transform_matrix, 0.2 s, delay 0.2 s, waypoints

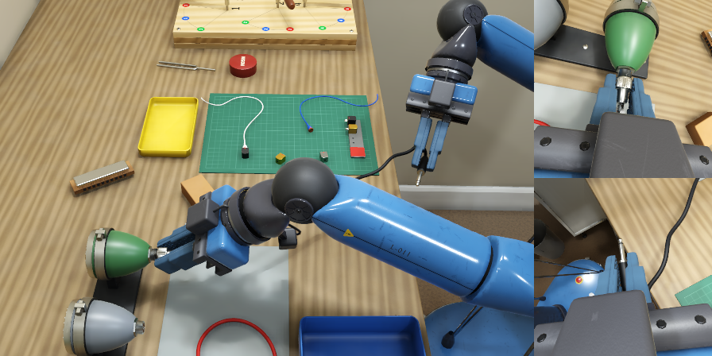R 326 -115 81, 30 70 -64, 92 -40 0, 11. L 698 42 72, 76 -13 -64, -6 -99 12, 18. Base. Camera 593 554 709, -3 -71 -70, -100 4 0
right matrix: 0.255 0.918 0.305 0.326 0.591 -0.397 0.702 -0.115 0.765 0.001 -0.644 0.081; gripper: 0.011
left matrix: 0.648 -0.060 0.759 0.698 0.055 -0.991 -0.125 0.042 0.760 0.123 -0.638 0.072; gripper: 0.018
base: 0.000 0.000 0.000

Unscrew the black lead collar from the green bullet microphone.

right matrix: 0.267 0.911 0.313 0.327 0.583 -0.411 0.701 -0.115 0.768 -0.005 -0.641 0.081; gripper: 0.000
left matrix: 0.684 -0.042 0.728 0.699 0.542 -0.639 -0.546 0.042 0.488 0.768 -0.415 0.071; gripper: 0.008
base: 0.000 0.000 0.001
